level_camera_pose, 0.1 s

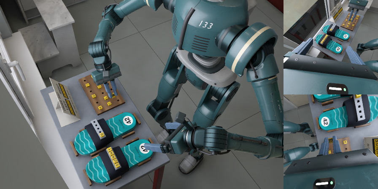R -114 1058 725, 23 88 -40, -87 1 -49, 14. L 65 885 441, -70 62 35, 61 26 75, 110. Base. Camera 1179, 1 83 56, 100 -1 0
R472765431523588460413501451014 L516721360430562535561526575110 B500500500

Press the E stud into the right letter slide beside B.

R467764419523589460413500450000
